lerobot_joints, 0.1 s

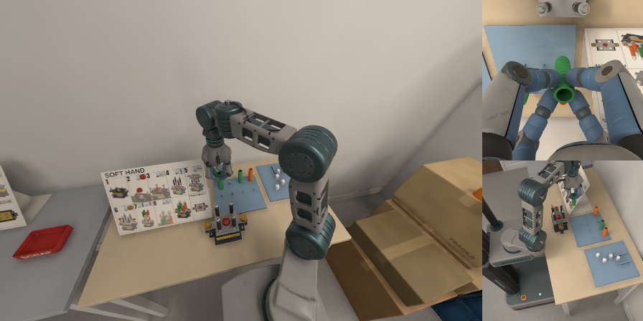R joints 32 -75 10 87 2 82 -7, 477 158 272, 1 0 -100, 68 74 1, 18, tips 0 -16 157, 19 0 157, 0 21 157, -19 0 157. Torso joints 588. Base. Camera 22 148 748, 74 -13 -67, -17 -99 0
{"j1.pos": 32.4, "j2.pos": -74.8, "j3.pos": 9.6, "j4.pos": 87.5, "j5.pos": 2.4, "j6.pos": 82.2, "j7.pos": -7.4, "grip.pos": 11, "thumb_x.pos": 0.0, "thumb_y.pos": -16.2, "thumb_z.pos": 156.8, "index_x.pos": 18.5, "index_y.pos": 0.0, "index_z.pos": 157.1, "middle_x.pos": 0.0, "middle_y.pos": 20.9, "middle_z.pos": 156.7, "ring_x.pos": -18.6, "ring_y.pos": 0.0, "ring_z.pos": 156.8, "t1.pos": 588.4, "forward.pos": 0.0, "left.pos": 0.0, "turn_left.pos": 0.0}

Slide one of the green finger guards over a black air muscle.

{"j1.pos": 30.4, "j2.pos": -78.7, "j3.pos": 4.2, "j4.pos": 89.4, "j5.pos": 1.5, "j6.pos": 86.2, "j7.pos": -0.7, "grip.pos": 2, "thumb_x.pos": 0.0, "thumb_y.pos": 0.8, "thumb_z.pos": 147.4, "index_x.pos": -7.6, "index_y.pos": 0.0, "index_z.pos": 141.4, "middle_x.pos": 0.0, "middle_y.pos": -3.3, "middle_z.pos": 143.0, "ring_x.pos": 7.3, "ring_y.pos": 0.0, "ring_z.pos": 142.0, "t1.pos": 588.4, "forward.pos": 0.0, "left.pos": 0.0, "turn_left.pos": 0.0}
